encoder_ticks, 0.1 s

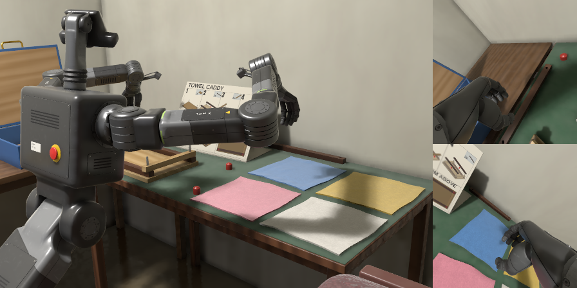R joints 103 61 -74 97 -109 80 -143, 579 -341 973, 0 0 -100, 100 -6 0, 39, tips 15 20 124, 21 74 125, 4 74 125, -13 74 122, -28 76 109. L joints 108 51 -94 81 58 -92 88, 616 416 906, 0 0 -100, -50 -87 0, 37, tips 15 -21 125, 21 -73 125, 4 -73 125, -12 -74 121, -27 -75 109. Torso joints 181. Base. Camera -675 -1132 1349, 73 62 -29, 64 -77 -3
3225,2747,1204,3146,812,2955,426,39,15,20,124,21,74,125,4,74,125,-13,74,122,-28,76,109,3276,2629,976,2967,2706,999,3049,37,15,-21,125,21,-73,125,4,-73,125,-12,-74,121,-27,-75,109,181,0,0,2048

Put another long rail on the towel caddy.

3225,2747,1204,3146,813,2955,425,39,15,20,124,21,74,125,4,74,125,-13,75,122,-28,77,109,3261,2575,978,2881,2701,960,3114,38,15,-20,125,21,-73,125,4,-73,125,-12,-74,122,-28,-75,109,181,0,0,2048
